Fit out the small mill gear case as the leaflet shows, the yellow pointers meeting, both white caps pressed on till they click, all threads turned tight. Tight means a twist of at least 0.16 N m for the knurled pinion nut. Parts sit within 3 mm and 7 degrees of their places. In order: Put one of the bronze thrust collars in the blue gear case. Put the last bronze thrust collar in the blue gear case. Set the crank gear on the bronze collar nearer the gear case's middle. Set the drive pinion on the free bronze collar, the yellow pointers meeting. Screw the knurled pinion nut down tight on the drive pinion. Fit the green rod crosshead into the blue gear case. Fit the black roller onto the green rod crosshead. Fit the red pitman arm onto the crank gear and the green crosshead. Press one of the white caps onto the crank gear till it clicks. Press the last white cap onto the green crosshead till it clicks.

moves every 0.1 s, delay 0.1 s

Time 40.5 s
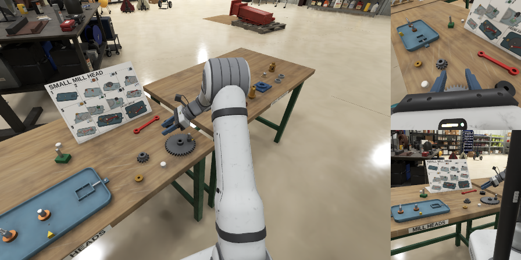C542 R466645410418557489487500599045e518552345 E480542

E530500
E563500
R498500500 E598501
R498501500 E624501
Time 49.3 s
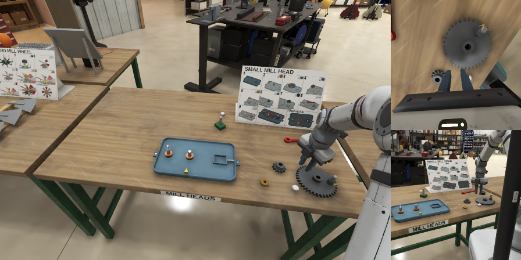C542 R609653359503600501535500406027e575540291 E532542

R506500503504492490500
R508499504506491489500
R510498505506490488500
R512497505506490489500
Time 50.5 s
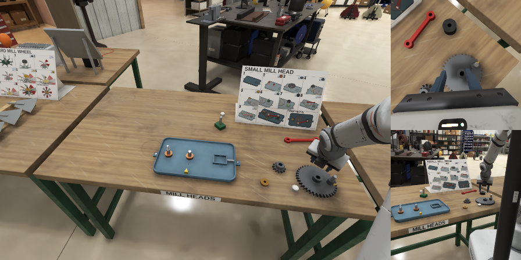C542 R624650359534590529565500424046e573533282 E532542

R504499497501499499500
hold
hold
B501500499
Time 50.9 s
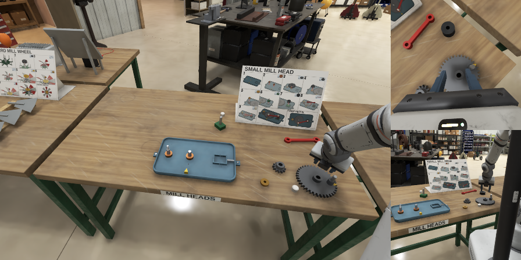C542 R625649358535589530566500425046e573533281 E532542

B505500491
B514500476
B525499456
R502502500 B534498437
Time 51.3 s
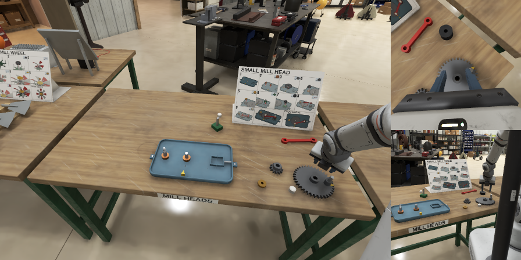C542 R626649358535589530566500424046e573533281 E532542

R502501500 B541498423
B544497414
R501500500 B544495411
B541493413
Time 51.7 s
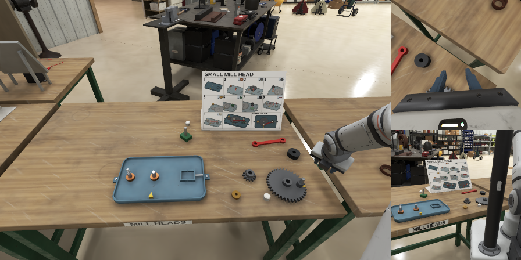C542 R626649357535589530566500425046e571533280 E532542

R501500499 B536492427
B528489449
R499499500 B518486474
hold
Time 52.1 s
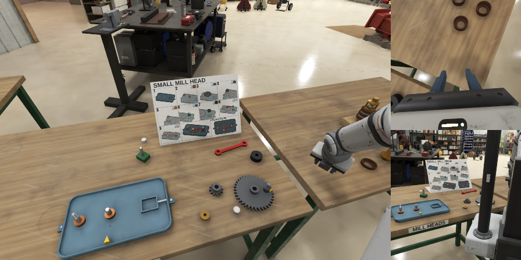C542 R626650357535589530566500425046e572533280 E532542

R496498500
R497498499
hold
hold
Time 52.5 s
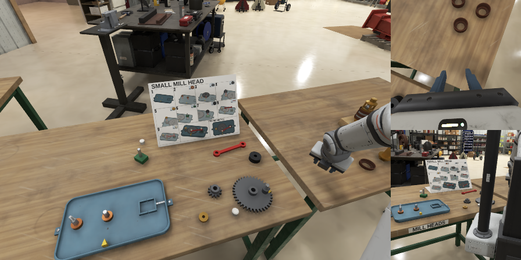C542 R625649358535589530566500424046e573533281 E532542

hold
hold
hold
B500500500
E510502
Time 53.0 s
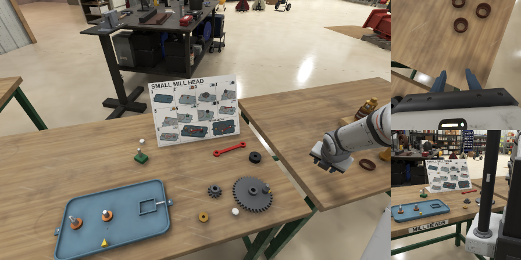C542 R625649358535589530566500425046e573533281 E532542

E535508
E569514
E598520
E611522
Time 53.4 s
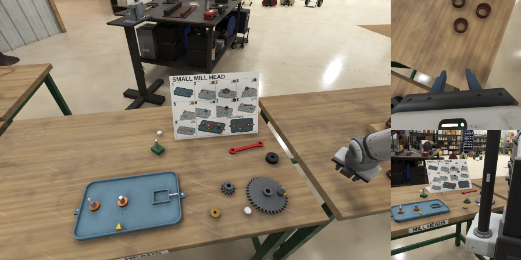C544 R645648336539589524553500415046e581532269 E541544

E601521
E572515
hold
hold
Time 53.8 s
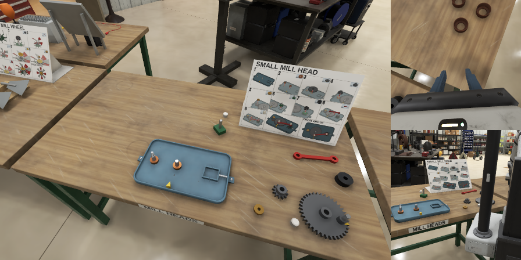C549 R676647273546589507516500401046e592530235 E563548

hold
hold
hold
hold
R495501501500496499500
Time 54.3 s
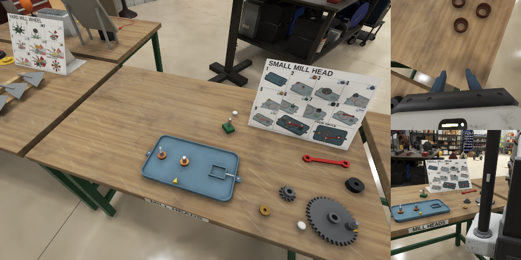C549 R678646267546589506513500401046e592530232 E565549

R490502501500492498500
R485502502501489497500
R483502503501486496500
R481502505501483496500
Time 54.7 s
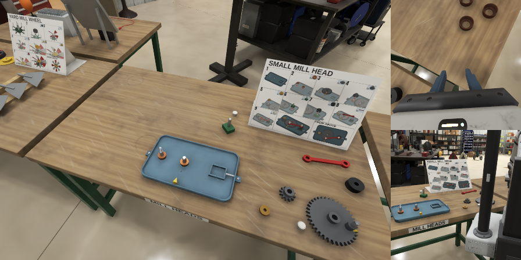C549 R673647267548587512524500403046e590528231 E565549

R480502506502481496500
R480501507502481496500
R481500507502481496500
R481500509503480497500
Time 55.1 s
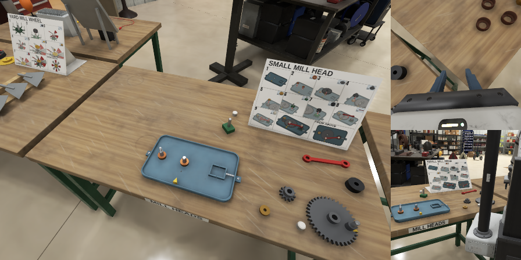C549 R665648270548584526549499413046e586526228 E565549

R481500509503480497500
R481500509503480497500
R481500510503481497500
R482499511503481498500
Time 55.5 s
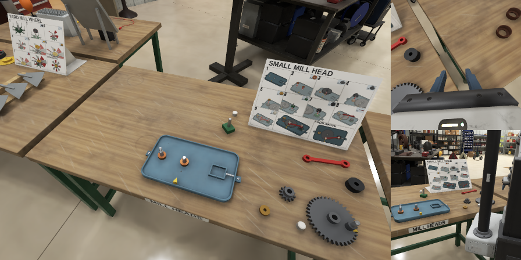C549 R658647274542580542571499430046e585525226 E565549

R482498510503480498500
R482498510504480498500
R481498509504480498500
R481498509504481499500
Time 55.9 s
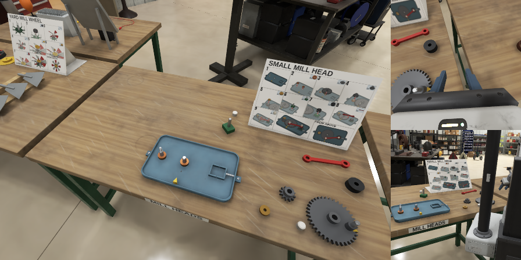C549 R650647279531577556588500453046e585524225 E565549

R481498508504481499500
R482498507504480499500
R482498507504480499500
R483498506504480500500
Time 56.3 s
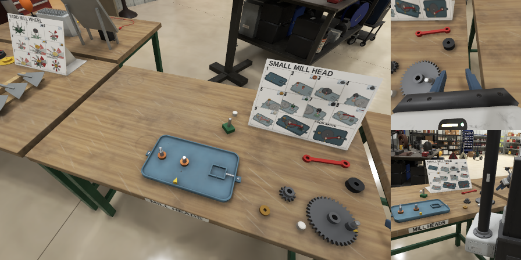C549 R643646282515573567598500479046e587525224 E565549

R483498505504481500500
R484498504504481500500
R483498503504480500500
R484499502504480501500
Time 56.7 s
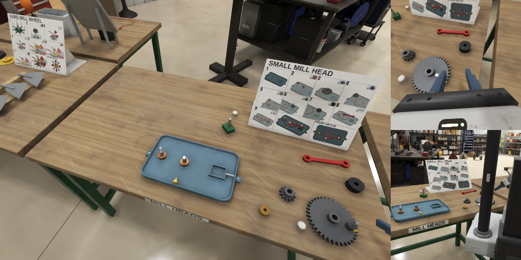C549 R636645284496569572600500506046e590527224 E565549

R485499501504480501500
R486500500504481502500
R487500499504481502500
R488500498504480502500
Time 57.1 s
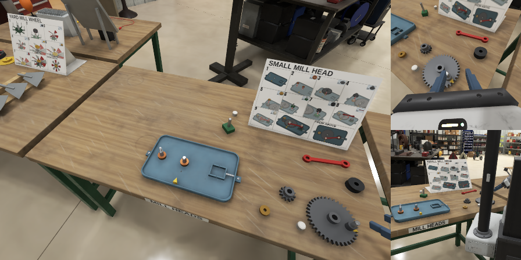C549 R630645285474565572594500534046e595530225 E565549

R489501497503480501500
R491502496503481502500
R492502496503483502500
R494503496502485502500
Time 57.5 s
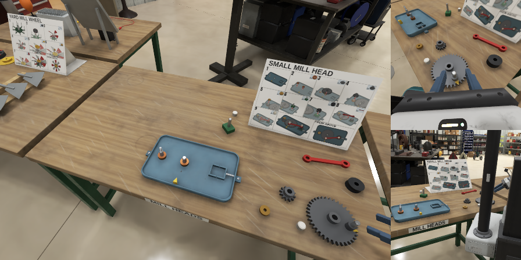C549 R625646283454560565581500558046e601534227 E565549

R494502497502487502500
R496502497501490502500
R498502498501492501500
R499501499
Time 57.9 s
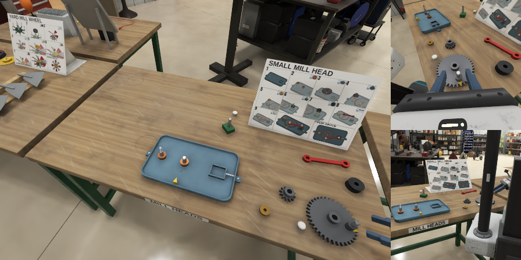C549 R623647282442558557570500571046e605538229 E565549

hold
hold
R494505503500500500500
R489511508
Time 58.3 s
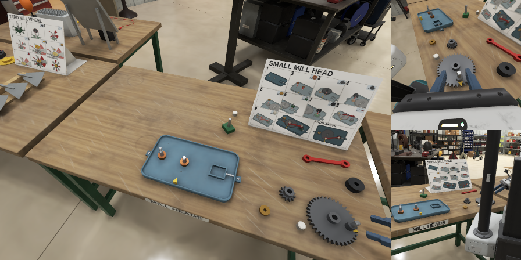C549 R623647282440558556568500573046e606538230 E565549

R484516512
R483519514
R483520514
R484519514
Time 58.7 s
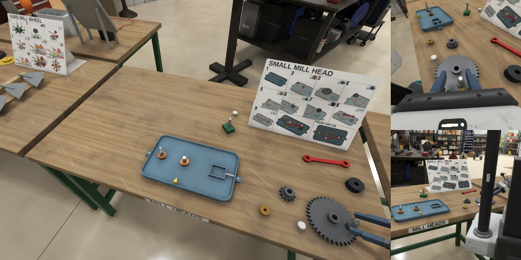C549 R617654287440558556568500573046e607541234 E565549

R485518512
R488515510
R491511508
R494507505
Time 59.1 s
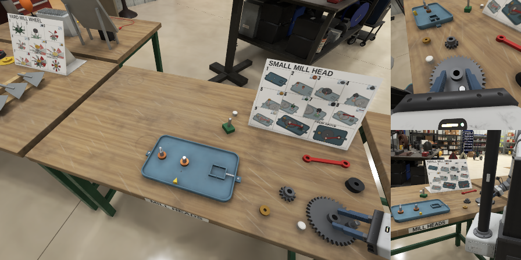C549 R611661292440558556568500573046e608544239 E565549

R497503502
hold
R500500500
hold
R500500500500500500460
R500500500500500500460
R500500500500500500460
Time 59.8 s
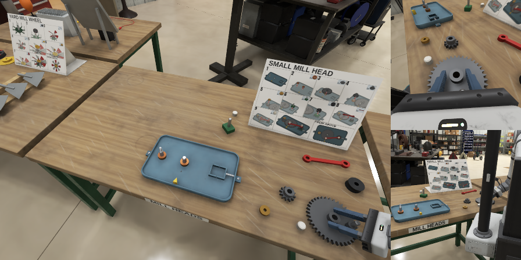C549 R610662293440558556568500573046e609545241 E565549

R500500500500500500460
hold
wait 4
R499498499
R499495500
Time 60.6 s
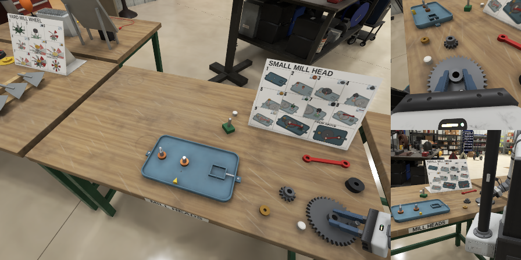C549 R610662293440557556568500573032e609545241 E565549

R499491500
R500486500
R501482499
R501478498
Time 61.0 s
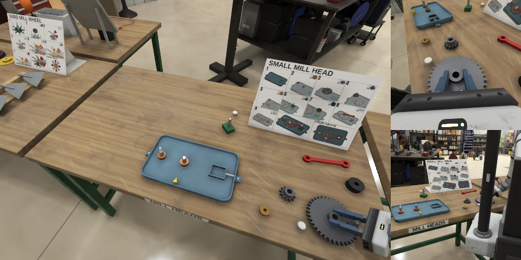C549 R610660293440558555568500573032e607543240 E565549

R501479499501500501500
R500482499
R501488499
R500491499
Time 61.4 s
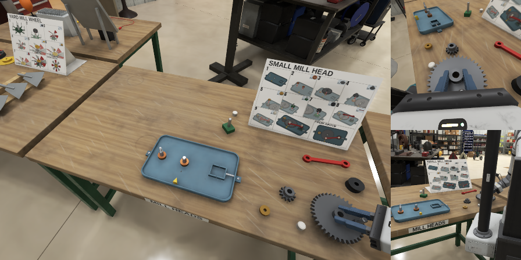C549 R610654293440558556568500573032e603540238 E565549

hold
hold
hold
R497489503501503501500
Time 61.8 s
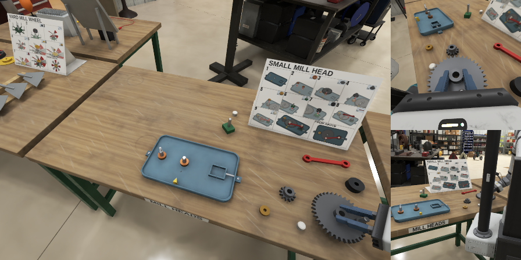C549 R610652293440558556568500573032e602539237 E565549

R492479508501507501500
R488469513500511500500
R485464516500513500500
R485459520501515500500
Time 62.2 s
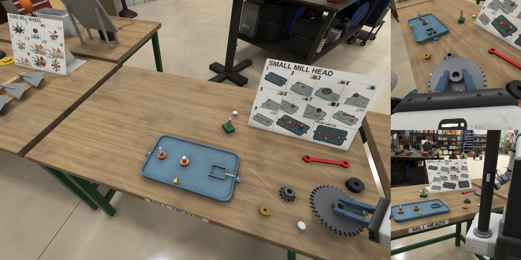C549 R607644297447558562576500565032e596534236 E565549

R484457522501517500500
R484455523500518500500
R484455523500518501500
R484455524501518501500
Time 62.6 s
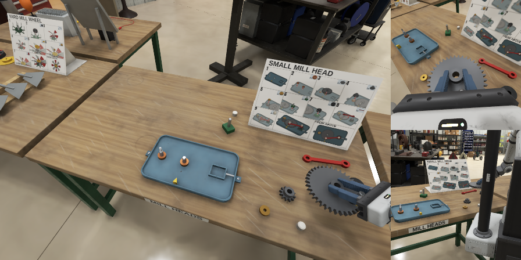C549 R600628307464558573590500544032e577523230 E565549

R483456523501519500500
R480457521501517500500
R479458518501515500500
R481464515501513500500
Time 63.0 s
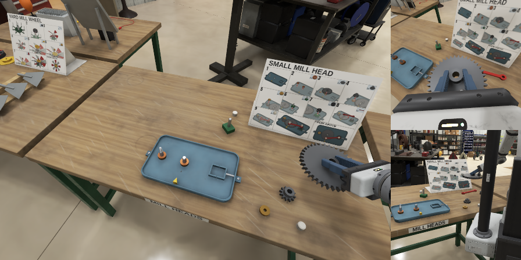C549 R593612317484558580598500520032e558516220 E565549

R484469512501512500500
R487475508501509501500
R490480506502506500500
R494487503502503500500
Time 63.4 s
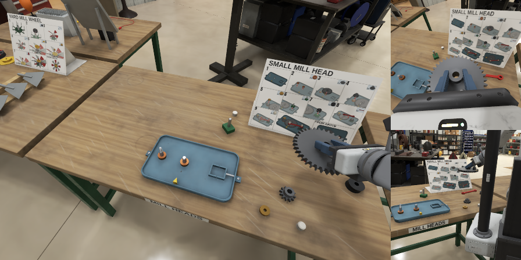C549 R587601322496558581600501504032e548515210 E565549

R497493500501501500500
hold
hold
B499500501
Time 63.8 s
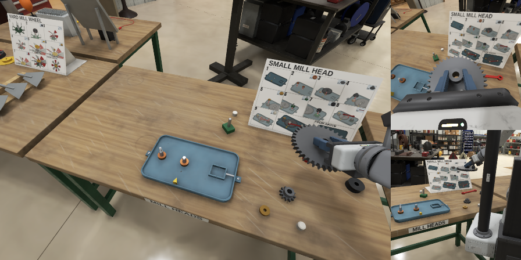C549 R586600323498558582600500502032e547515208 E565549

B493500508
B481500522
B469499540
R495495497 B460499553
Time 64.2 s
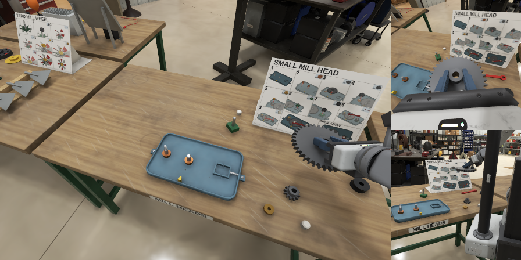C549 R586600323498558582600501502032e548515209 E565549

R497496499 B457500560
B460500563
B469500559
B482500548
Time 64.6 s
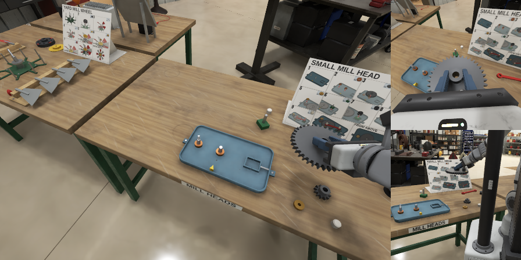C549 R586600323498558582600500502032e549515209 E565549

hold
R503498499
R504497497
hold
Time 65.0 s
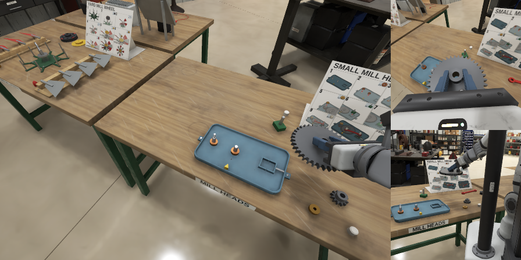C549 R586600323498558582600501502032e546515208 E565549

hold
hold
hold
hold
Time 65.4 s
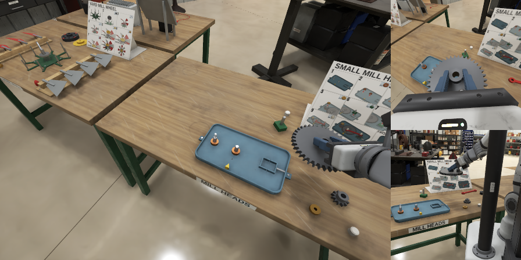C549 R586600323498558582600500502032e547515208 E565549

R495489504501504500500 B500500500
R491482510501507500500
R484480516502509500500
R480484518501510501500
